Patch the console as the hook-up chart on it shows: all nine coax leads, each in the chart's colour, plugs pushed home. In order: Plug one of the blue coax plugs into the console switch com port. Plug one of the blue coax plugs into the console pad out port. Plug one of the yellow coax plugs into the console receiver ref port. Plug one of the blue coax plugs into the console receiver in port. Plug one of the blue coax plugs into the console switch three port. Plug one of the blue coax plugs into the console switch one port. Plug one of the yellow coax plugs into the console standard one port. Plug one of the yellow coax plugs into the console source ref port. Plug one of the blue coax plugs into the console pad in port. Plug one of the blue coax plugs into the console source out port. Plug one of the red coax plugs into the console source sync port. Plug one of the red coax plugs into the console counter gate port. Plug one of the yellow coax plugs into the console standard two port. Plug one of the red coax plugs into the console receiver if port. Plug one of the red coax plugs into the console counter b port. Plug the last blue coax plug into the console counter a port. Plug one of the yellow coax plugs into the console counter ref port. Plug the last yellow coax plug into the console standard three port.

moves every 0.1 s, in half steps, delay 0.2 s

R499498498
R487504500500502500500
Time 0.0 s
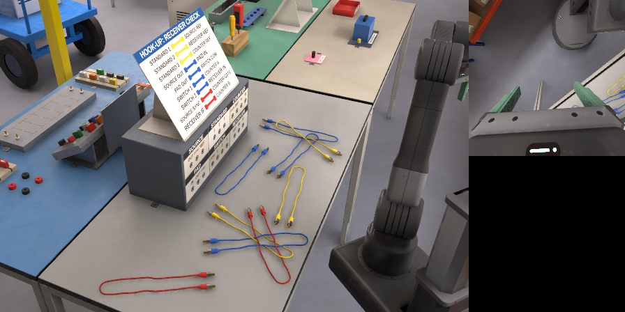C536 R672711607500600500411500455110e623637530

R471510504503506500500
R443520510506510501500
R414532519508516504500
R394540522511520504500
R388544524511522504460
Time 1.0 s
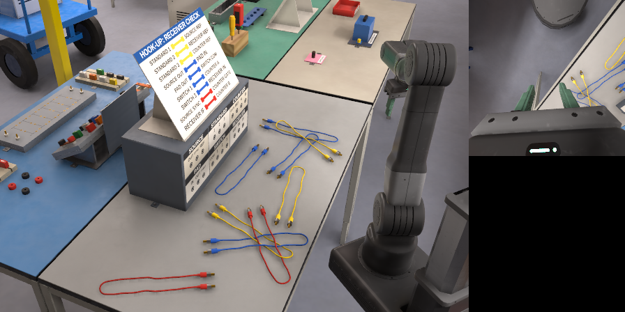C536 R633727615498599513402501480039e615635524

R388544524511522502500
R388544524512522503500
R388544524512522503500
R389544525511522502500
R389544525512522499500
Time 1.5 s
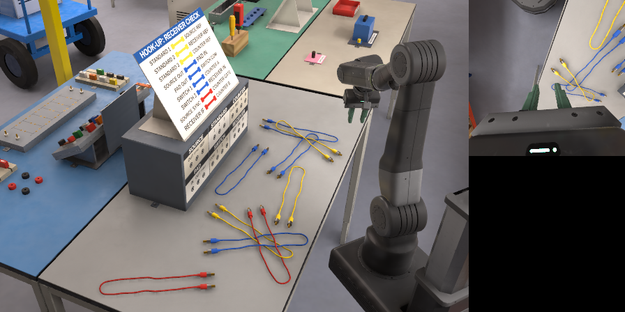C536 R599741623501597524400501503031e608637530

R389544525512522499500
R388544524513522500500
R389544525513520500500
R389544525512520499500
R389546525510522497500
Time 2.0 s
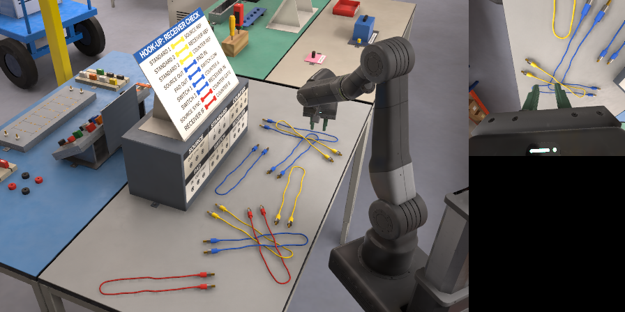C536 R572752629508594532403501522031e596641540

R390546523510522497500
R392548523512520499500
R397550522510520497500
R413548517508518497500
R432546513506514498500
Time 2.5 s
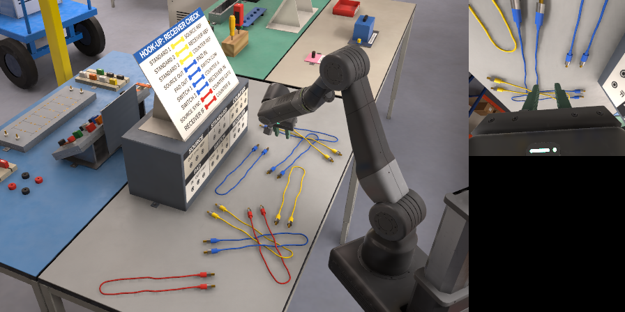C536 R539766636520590539410501544031e568656555

R457538509507508500500
R479528506
R496516501
hold
hold
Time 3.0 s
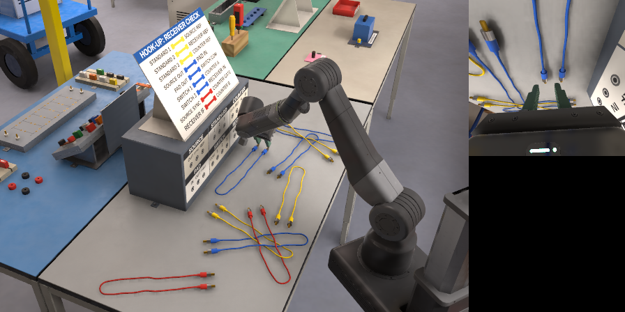C536 R528775639524588541413500550031e558665559

hold
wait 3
R504496499
hold
hold
hold
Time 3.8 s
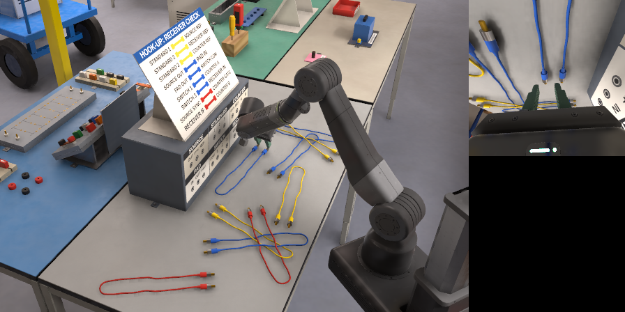C536 R528776639523588541413500550031e558665559

R504514499
R509528498
R506532498
R503530498
R502522499
R502514499500500500469
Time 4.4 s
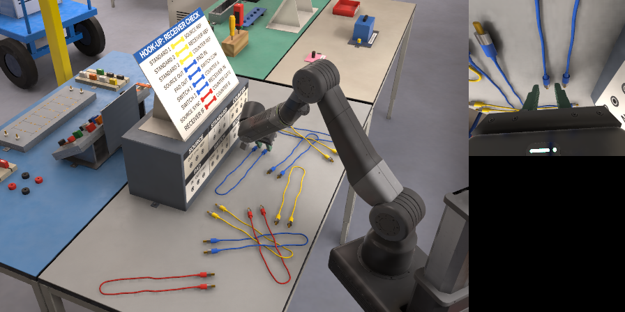C536 R529781639524588541413500550031e556667561

hold
R502500499
hold
hold
hold
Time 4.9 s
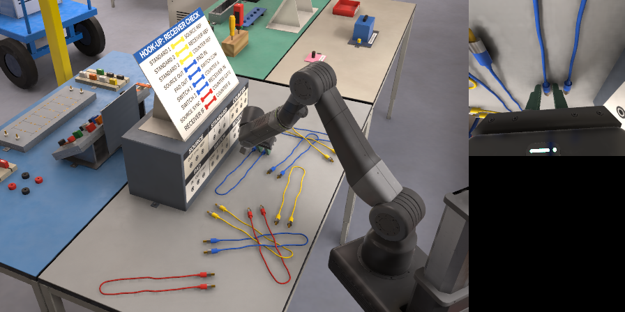C536 R529784639524588541413500550014e555669562

R502496499
R502482499
R498466494500494500500
R489450478500478500500
R477442462500458500500
R466452448500442500500
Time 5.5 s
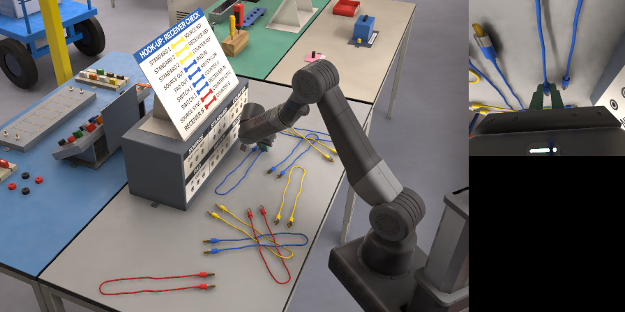C536 R527778637520588543410500543014e558665559

R459472438498432501500
R457486435498428501500
R458488434500426500500
R459490435500428500500
R461490437498432501500
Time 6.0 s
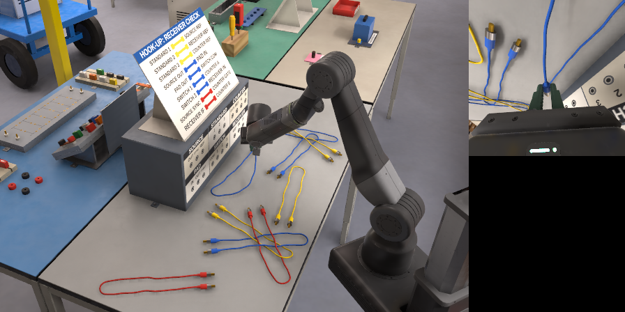C536 R516770621492588546402501481014e565654546

R464490442498438501500
R468490447500442500500
R469492451500448500500
R471494454500452500500
R469496458500452500500
